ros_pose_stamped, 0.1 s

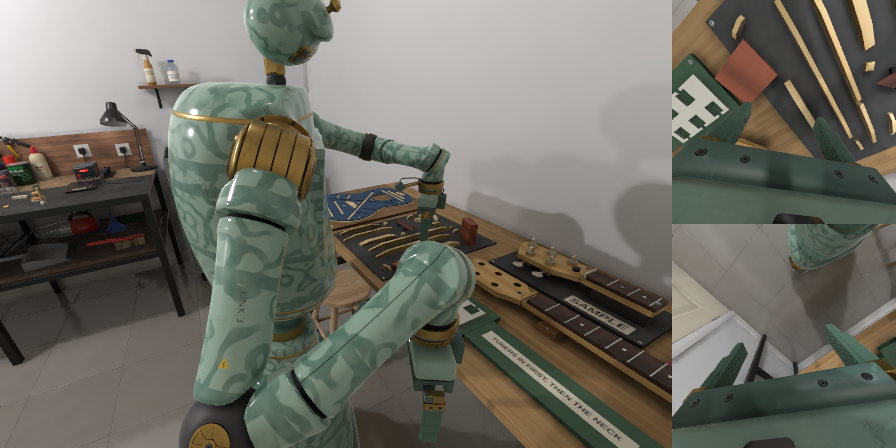R 242 -361 85, -1 1 -100, 18 98 1, 110. L 431 128 100, 0 0 -100, 47 88 0, 87. Base. Camera 101 -662 511, 7 90 -42, 99 -10 -4
right_pose: {position: {x: 0.2417, y: -0.3612, z: 0.0849}, orientation: {x: -0.089, y: -0.996, z: -0.003, w: 0.003}}
right_gripper: {position: 0.1100}
left_pose: {position: {x: 0.4307, y: 0.1283, z: 0.0998}, orientation: {x: -0.243, y: -0.970, z: 0.000, w: 0.001}}
left_gripper: {position: 0.0870}
base: {forward: 0.0000, left: 0.0000, turn_left: 0.000}

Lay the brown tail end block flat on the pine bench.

right_pose: {position: {x: 0.2419, y: -0.3613, z: 0.0853}, orientation: {x: -0.089, y: -0.996, z: -0.003, w: 0.003}}
left_pose: {position: {x: 0.4169, y: 0.1089, z: 0.0912}, orientation: {x: -0.323, y: -0.946, z: 0.000, w: 0.001}}
base: {forward: -0.0001, left: 0.0001, turn_left: 0.000}
